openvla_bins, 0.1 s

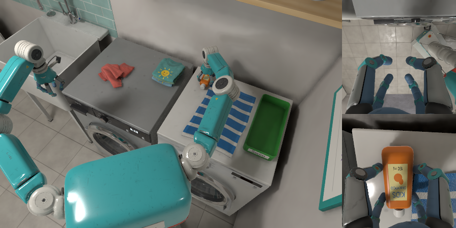R 216 -219 1336, 6 44 90, 35 83 -43, 77, tips 0 -47 123, 42 0 123, 0 43 123, -45 0 123. L -520 -109 992, -1 56 83, 96 -24 17, 40, tips 0 27 123, 26 0 123, 0 -26 123, -26 0 123. Base. Camera 1871, 1 -55 -83

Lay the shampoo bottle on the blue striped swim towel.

128 128 119 129 126 125 125 128 128 128 128 128 128 128 128 128 128 128 128 128 128 128 128 128 128 81 128 128 128 128 128 128 128 128 128 128 128 128 128 128 128
